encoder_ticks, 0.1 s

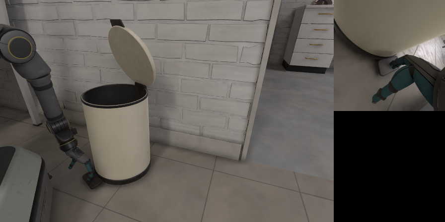R joints -39 101 9 68 106 -35 -32, 333 207 38, -23 7 -97, 72 -65 -22, 81, tips 13 -10 103, 17 89 104, 2 88 106. Torso joints 102. Camera 405 -489 599, 37 83 -43, 91 -41 0
1602,3199,2152,2826,3249,1649,1688,81,13,-10,103,17,89,104,2,88,106,102

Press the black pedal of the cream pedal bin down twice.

1616,3198,2155,2833,3246,1670,1675,81,13,-10,103,18,89,104,7,94,105,101
